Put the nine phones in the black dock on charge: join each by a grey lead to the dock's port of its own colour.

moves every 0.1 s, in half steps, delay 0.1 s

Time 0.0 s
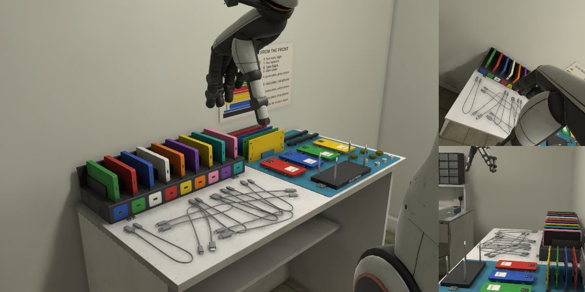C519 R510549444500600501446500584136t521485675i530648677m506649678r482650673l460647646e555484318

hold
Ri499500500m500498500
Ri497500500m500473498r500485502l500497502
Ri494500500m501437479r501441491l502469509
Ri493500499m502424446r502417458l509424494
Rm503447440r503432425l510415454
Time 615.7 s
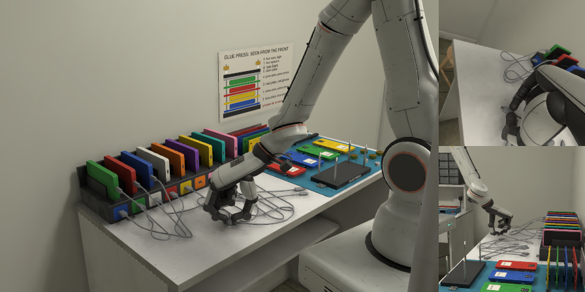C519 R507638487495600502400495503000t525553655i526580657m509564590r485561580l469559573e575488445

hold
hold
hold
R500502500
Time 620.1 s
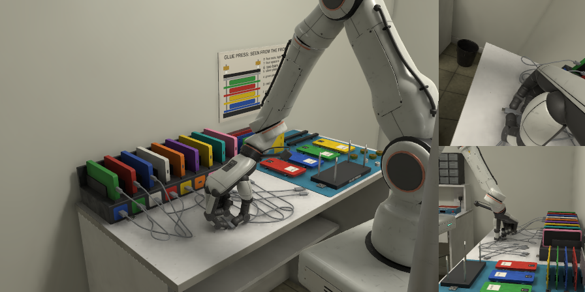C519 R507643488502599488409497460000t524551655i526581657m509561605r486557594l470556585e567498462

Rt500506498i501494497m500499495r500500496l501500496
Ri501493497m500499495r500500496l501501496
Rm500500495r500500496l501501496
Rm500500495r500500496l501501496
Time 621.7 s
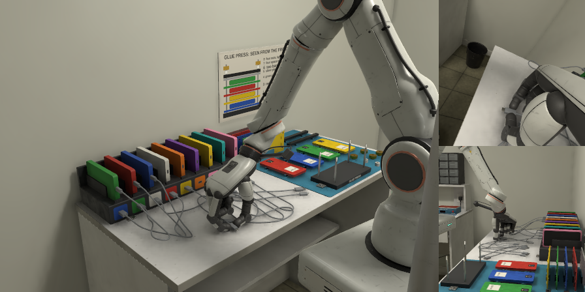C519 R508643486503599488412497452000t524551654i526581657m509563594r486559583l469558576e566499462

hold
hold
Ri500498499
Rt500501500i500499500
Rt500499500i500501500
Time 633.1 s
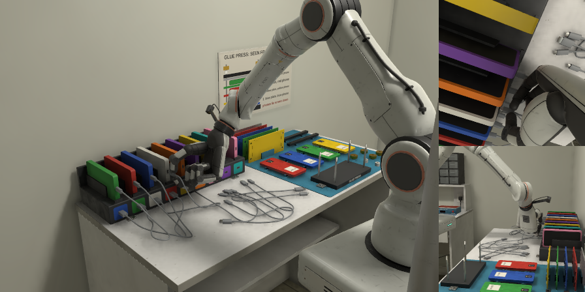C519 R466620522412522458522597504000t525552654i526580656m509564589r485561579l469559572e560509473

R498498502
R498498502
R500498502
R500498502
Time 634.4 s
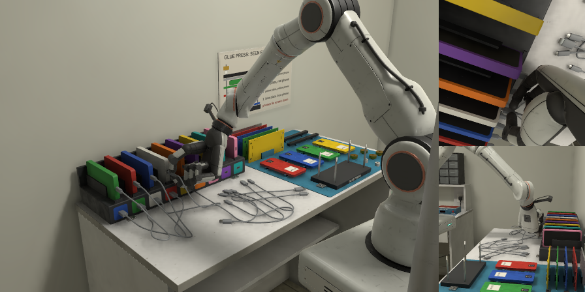C519 R465620523412524458524597505000t524553654i527580656m509564589r485561579l469559572e560510474

R496496504498500496500t504518492i503482490
R494494504495500494500t504519491i503481489
R494494504494500496500
R494496505
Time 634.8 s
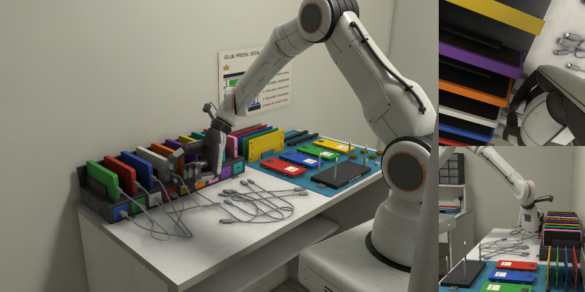C519 R465619523413525458526596503000t523553654i526580656m509564589r485561579l469559572e559510474

hold
hold
hold
R494496504496500500500
R492496505492500499500
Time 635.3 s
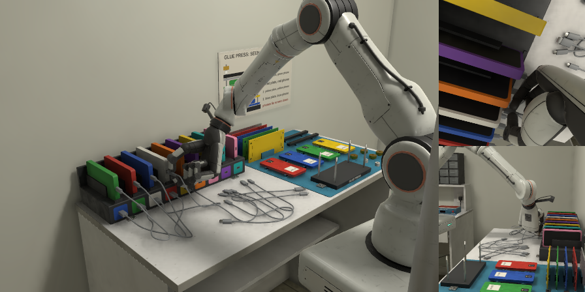C519 R464619523413525458527596501000t522554653i526580656m509564589r485561579l469559572e559511474

R492496505494498500500
R492496505
R492496505
hold
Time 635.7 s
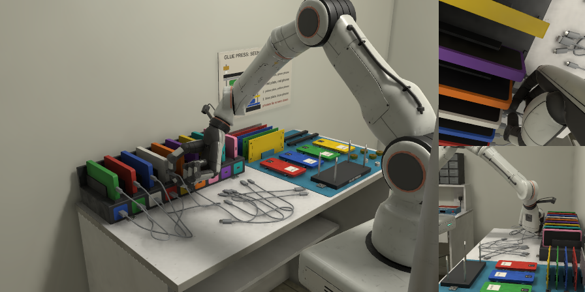C519 R464619523413524457528596497000t521554653i526580656m509564589r485561579l469559572e558512476

hold
R490496505498500500500t508521489i504478487
R489494507498500498500t509522488
Rt507522488
R489496507500498500500i504477486
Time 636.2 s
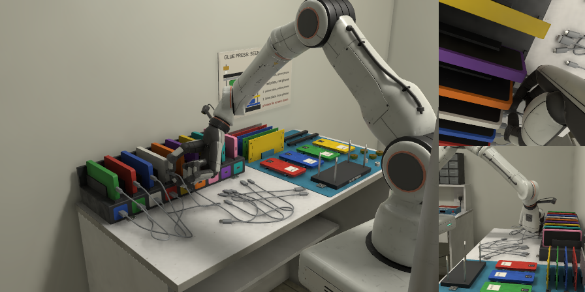C519 R464619523413524457529596496000t521554653i527580656m509564589r485561579l469559572e558513476

hold
hold
hold
R490496503498498504500
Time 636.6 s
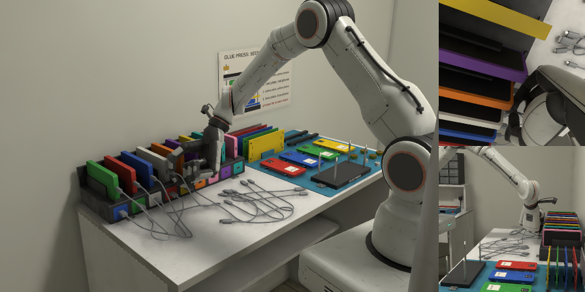C519 R464619524413524457529596496000t520554653i526580656m509564589r485561579l469559572e558513476

R488496501498498506500
R488496501498498504500
hold
hold
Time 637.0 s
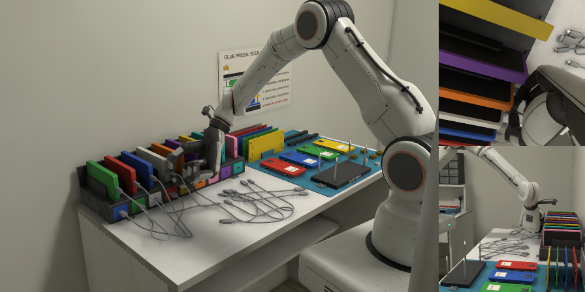C519 R464619524413521456527596494000t520554652i526580656m509564589r485561579l469559572e558514477

R494496502t507520490i504479488
R496496500502500502500t507518492i504481490
R500498498504500504500t507516493i503483491
R502498494507498507500t506515494i503484492
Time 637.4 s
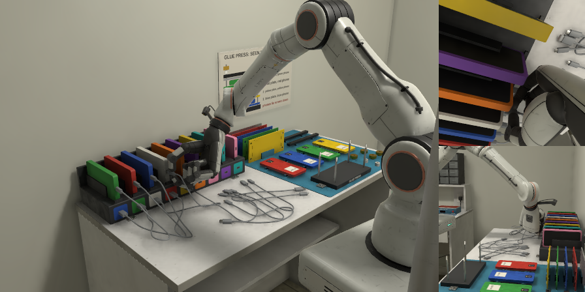C519 R464619523412521456526596494000t520554653i526580656m509564589r485561579l469559572e558513477

R507498491509498507500t506514494i503485492
R509500489509498507500t505513494i503486492
R509498491
Rt504513494i502487493
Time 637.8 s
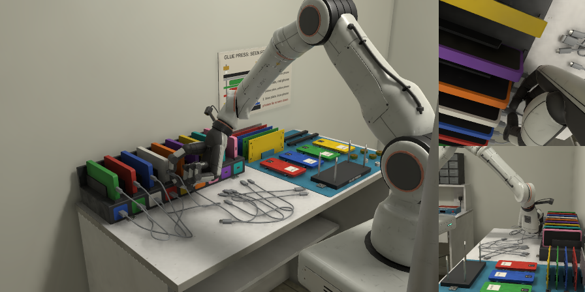C519 R465619522412519457521598500000t522554653i527580656m509564589r485561579l469559572e560511475

Rt504512494
hold
R502498498500502500500t504513494i502486493
R500498496500510500500t504514493i502485492
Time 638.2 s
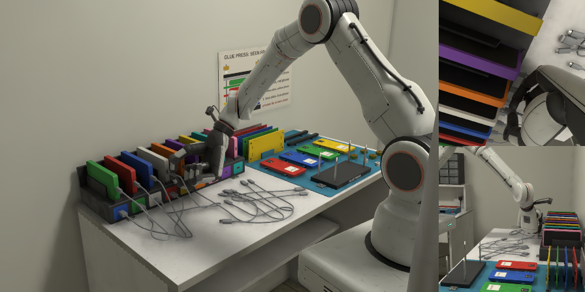C519 R465619522412519457521598500000t522553653i527580656m509564589r485561579l469559572e560511475

R500500494500518500500t504515493
R501498492498520500500
R500498494498516500500
R500498498500508500500
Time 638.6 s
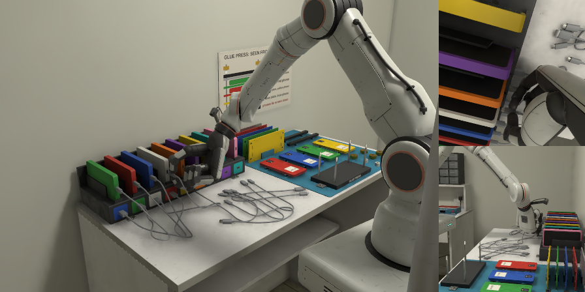C519 R465619521408519466521598497000t522554653i528580656m509564589r485561579l469559572e561508472

hold
hold
R502498498
hold
R502498500498498498500
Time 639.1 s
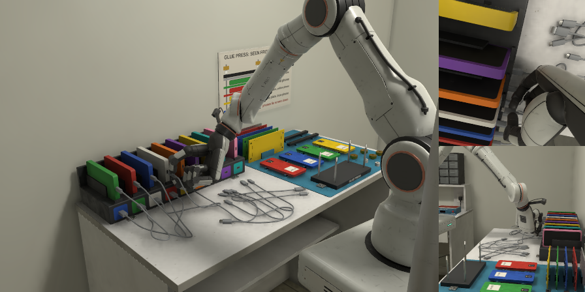C519 R465619521407519470521598496000t522554653i528580656m509564589r485561579l469559572e561507471

R500498502496498498500
R500498504
R500498502
R498498502500498500500
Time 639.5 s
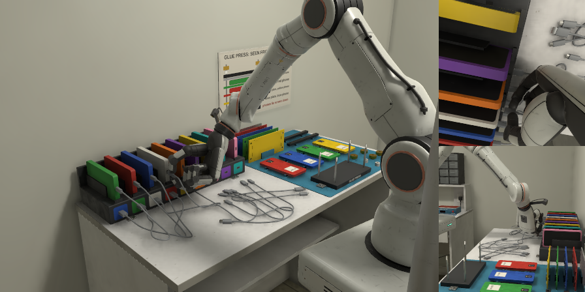C519 R464619522407519469522597495000t522554653i528580656m509564589r485561579l469559572e561508472

R498498502
R498498504
hold
R500498502
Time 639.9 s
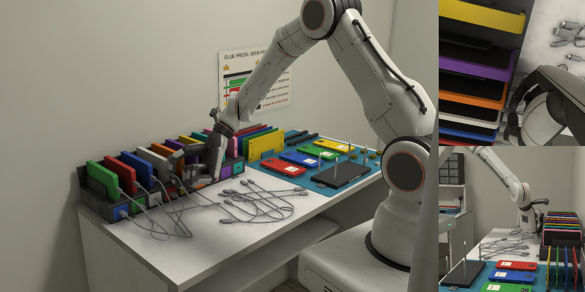C519 R464619523407519468522597495000t521554653i528580656m509564589r485561579l469559572e560508472

hold
R500498500
hold
Rt505517492i502483491
R498496502498500498500t505518491i502482490
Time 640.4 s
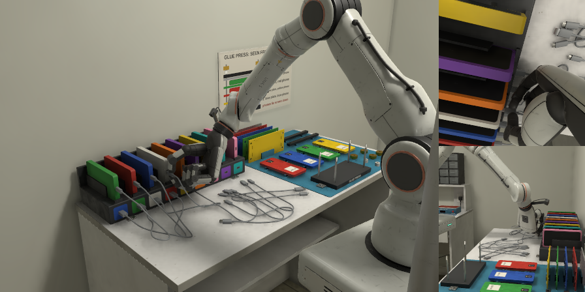C519 R464619523407519468522597495000t521554653i528580656m509564589r485561579l469559572e560508473

R496494504496500496500i499482489
R493494507496500498500t506518490
R496498504
hold
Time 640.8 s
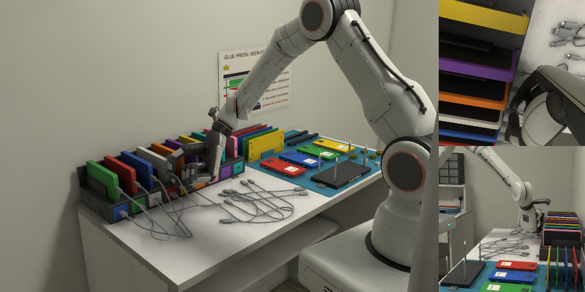C519 R463619523408521468524597492000t519554653i526579656m509564589r485561579l469559572e560509473

hold
R496496506500498500500
R495496508498496498500
R493496507
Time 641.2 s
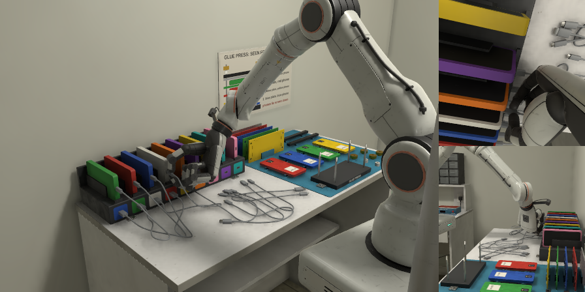C519 R463619523408520467524597492000t519554653i526579656m509564589r485561579l469559572e560510473

R491496507
hold
hold
R491496507500498500500t510523488i505478487
R489494507t510524487
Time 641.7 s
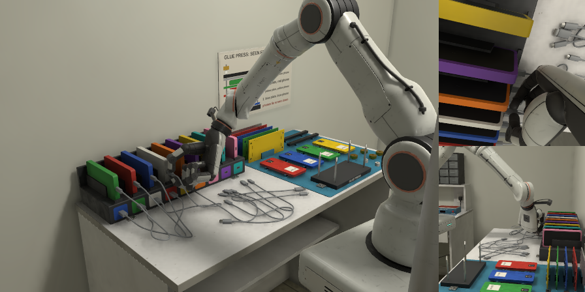C519 R463619524408521466525596491000t518554653i526579656m509564589r485561579l469559572e559510474

Rt509523488i505477486
R489496509500500500500
hold
hold
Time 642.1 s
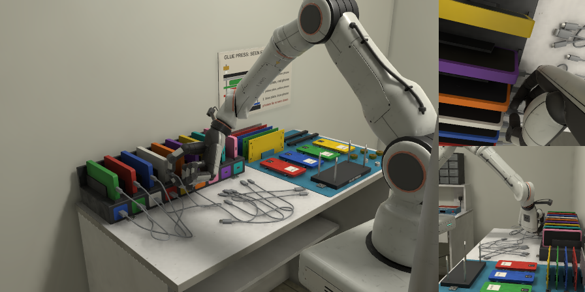C519 R463619524408521466526596491000t517554652i526579656m509564589r485561579l469559572e559511474

R489496507500498500500
hold
hold
R492496505504500502500
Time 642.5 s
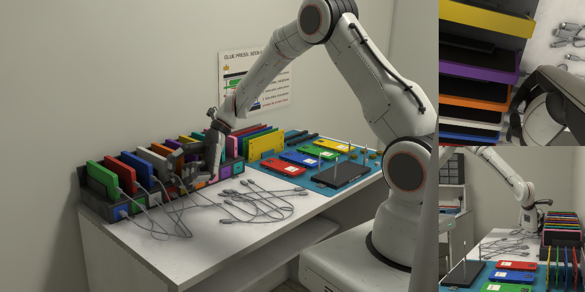C519 R463619524408521466526596490000t517554652i526579656m509564589r485561579l469559572e559511475

R492498505508500505500
R492498505507498507500
R492498505507498507500
hold
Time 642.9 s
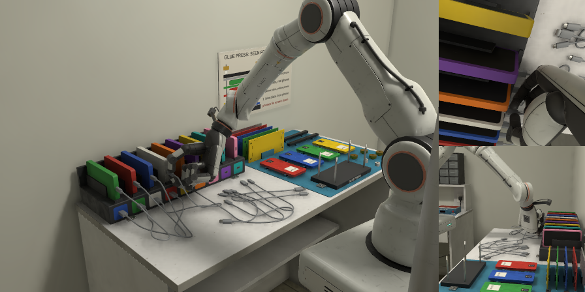C519 R463619524408520467523597494000t517554652i526579656m509564589r485561579l469559572e559510474

hold
hold
R491494507500498500500t511525487i506475484
R491494507498498498500t511525486
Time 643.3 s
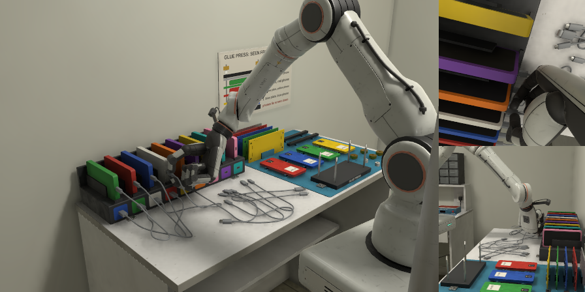C519 R463619524408519467522598495000t517554652i526579656m509564589r485561579l469559572e560510474

R491494507496500496500
R489494507496500496500
R489494509496500498500
R487494509498500498500
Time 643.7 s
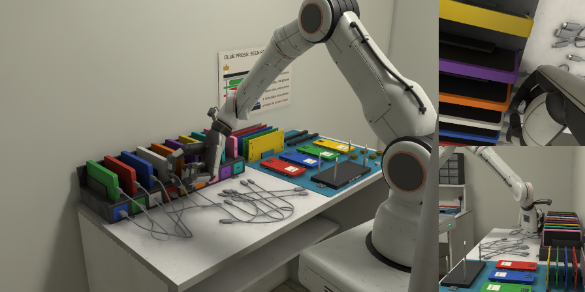C519 R463619524408521467525597492000t517554652i526579656m509564589r485561579l469559572e559510474

R487494511
hold
hold
hold
R487496509498500502500
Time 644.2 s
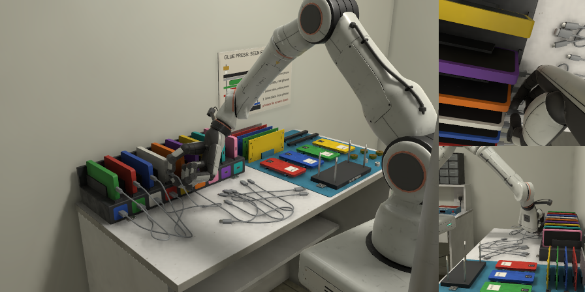C519 R463619524408521467525596491000t516555652i526579656m509564589r485561579l469559572e559510474

R489496507496500504500
R491496507496498506500
R491494507493498507500
R491494507493498507500
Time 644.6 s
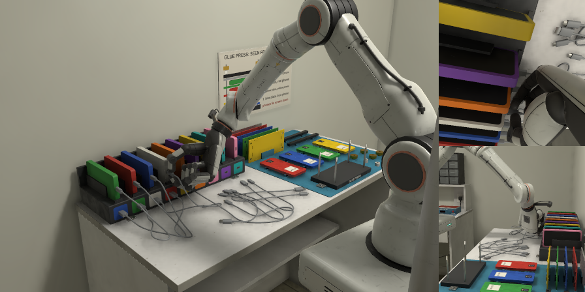C519 R463619524407517467523597487000t516555652i526579656m509564589r485561579l469559572e559511475

R491494507494498505500
hold
R491494507500500502500
hold
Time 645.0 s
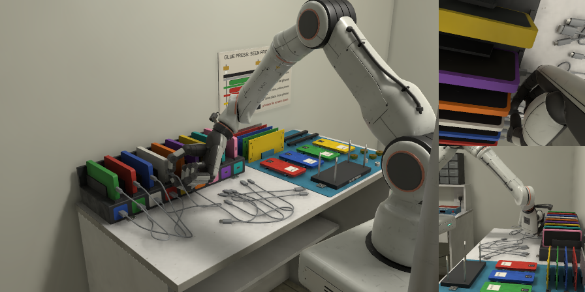C519 R463619524407513466520597483000t516555652i526579655m509564589r485561579l469559572e559513477

hold
R489494507498498504500
R489494507496498506500
R491494507495500508500
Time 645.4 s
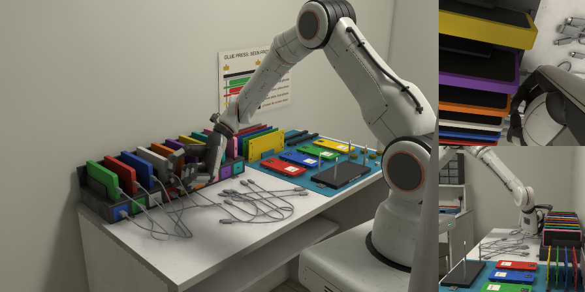C519 R463619524407511466519597482000t516555652i526579655m509564589r485561579l469559572e559514478

R491494507497500508500
R491496507498498506500
R491494507496498506500
hold
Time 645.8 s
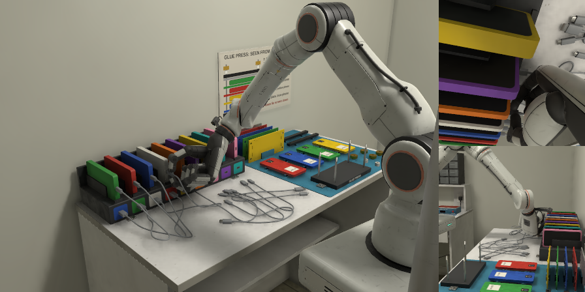C519 R463619524406507465515597479000t516555652i526579655m509564589r485561579l469559572e559515479

hold
hold
R491494507500500504500
R491494507498500506500
R491494507495500508500
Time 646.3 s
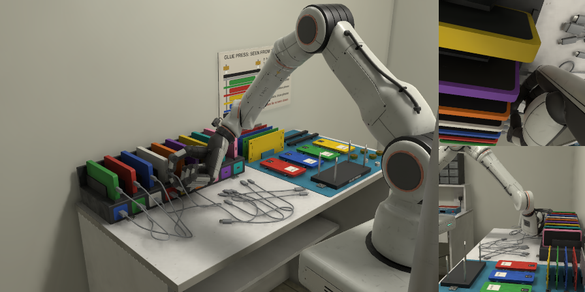C519 R463619524406504465513597477000t516555652i526579655m509564589r485561579l469559572e559516480

R491494507495498508500
R491494507495498508500
R491494507496498506500
hold
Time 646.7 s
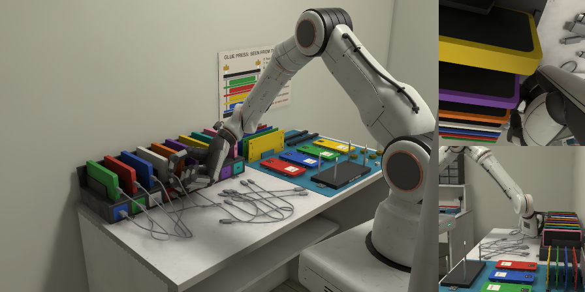C519 R463619524406499465509596473000t516555652i526579655m509564589r485561579l469559572e559519482

R496494502500500502500
hold
hold
R498496500502498498500t509520490i504481489
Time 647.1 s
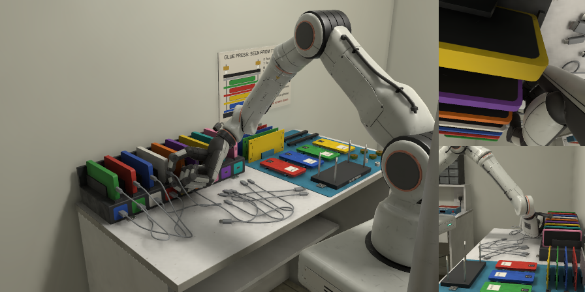C519 R462619525406497466507596472000t517555652i526579655m509564589r485561579l469559572e559519483

R500496498504498496500t503507497i501493497
R500494496511500491500t500499500i500500501
R500494496515500485500t500499500i500501500
R500492496515500483500t500499500i500501499
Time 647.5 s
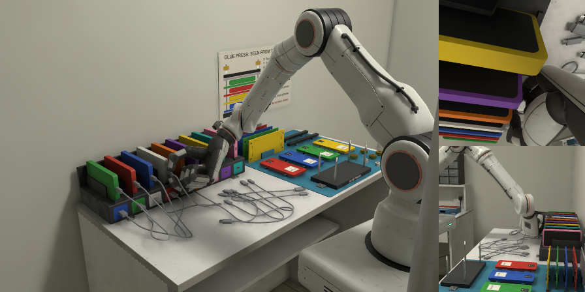C519 R462619525406502465511596476000t516553653i526580656m509564589r485561579l469559572e559517481

R502494498516500481500t501498500i500501499
R506496498518500479500t502495500i500504499m500499503r500499502l500499502
R512494501518500479500t505494501i499505500m500499508r500500505
R520492506516500481500t506496501i499505500m500497510r500499506l501497507
